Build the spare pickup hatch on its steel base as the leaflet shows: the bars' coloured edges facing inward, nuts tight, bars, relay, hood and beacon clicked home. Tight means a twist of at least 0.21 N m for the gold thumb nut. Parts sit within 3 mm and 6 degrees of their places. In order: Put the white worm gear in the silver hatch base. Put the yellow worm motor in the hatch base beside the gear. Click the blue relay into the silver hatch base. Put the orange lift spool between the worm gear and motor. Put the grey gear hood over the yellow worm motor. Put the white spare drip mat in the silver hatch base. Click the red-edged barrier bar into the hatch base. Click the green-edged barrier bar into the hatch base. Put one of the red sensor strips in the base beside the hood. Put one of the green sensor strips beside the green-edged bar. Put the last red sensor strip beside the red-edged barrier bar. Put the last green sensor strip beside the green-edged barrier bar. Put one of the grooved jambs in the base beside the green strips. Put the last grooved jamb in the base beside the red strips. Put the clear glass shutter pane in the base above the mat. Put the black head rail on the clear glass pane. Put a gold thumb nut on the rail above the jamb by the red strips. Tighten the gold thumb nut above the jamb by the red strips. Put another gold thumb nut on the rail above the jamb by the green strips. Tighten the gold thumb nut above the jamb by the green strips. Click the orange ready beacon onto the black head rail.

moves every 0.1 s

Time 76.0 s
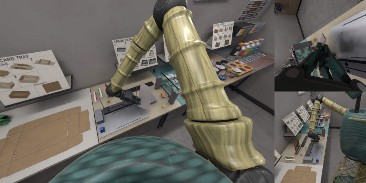C548 R498648357573568505434568533005e526513359 E489548

R464494482504523518500
R463495481503524517500
R462496480502526517500
R461498480501526516500
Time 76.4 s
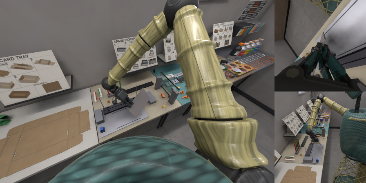C548 R482646349551585485437549560005e536512360 E489548

R459499479500527515500e514506505
R456500478498527513500e509509506
R455503477497526512500e506513507
R464510481497521510500e502515507
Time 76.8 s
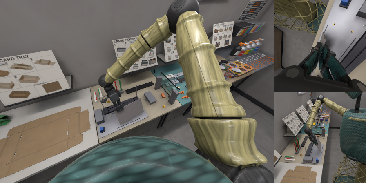C548 R463648339525591467456541580005e540517363 E489548

R476514487497514507500
R488509494498508503500
R496503498
hold
